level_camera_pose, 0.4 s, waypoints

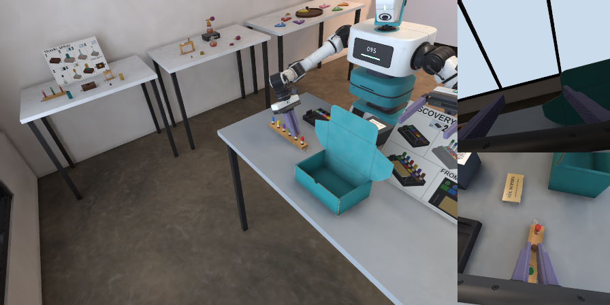R 204 823 1144, 25 89 -38, -85 0 -53, 13. L 517 567 752, -83 23 -51, -49 12 86, 128. Base. Camera 875, -8 61 78, 99 14 0
R551706536525589462415500447013 L629642438417523449451512586128 B500500500

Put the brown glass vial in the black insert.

R551703536525589462415500447000
